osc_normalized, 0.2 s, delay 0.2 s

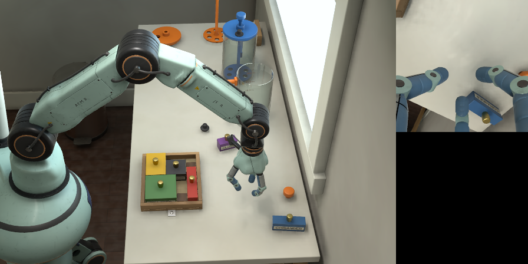R 473 -296 104, -1 0 -100, 92 -40 -1, 40, tips 0 -28 147, 24 14 147, -24 14 146. Base. Camera -194 -1159 1350, 36 63 -69, 86 -50 0

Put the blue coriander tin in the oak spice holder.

[0.120, -0.223, 0.003, 0.002, -0.007, -0.024, 0.44, 0.000, 0.000, 0.000, 0.000, 0.000, 0.000, 0.000, 0.000, 0.000, 0.000, 0.000, 0.000]
